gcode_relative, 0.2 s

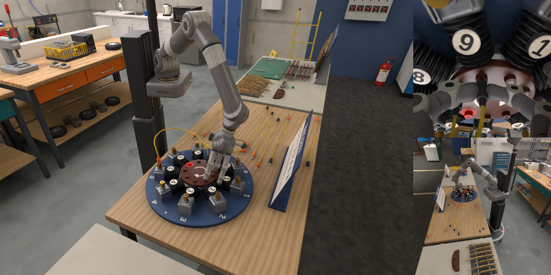R 398 -459 933, -29 -8 -95, 13 -99 5, 8, tips 0 -17 157, 30 95 176, 0 15 160, -30 94 177. Base. Camera 525 -1292 1644, -16 82 -56, 98 18 0

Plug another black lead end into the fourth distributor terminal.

G91 G1 X0.0 Y0.1 Z-5.3 A0.0 B0.0 C0.0 S0.0
M100 (thumb) 0.0 0.7 -1.5
M100 (middle) 0.0 0.2 2.6
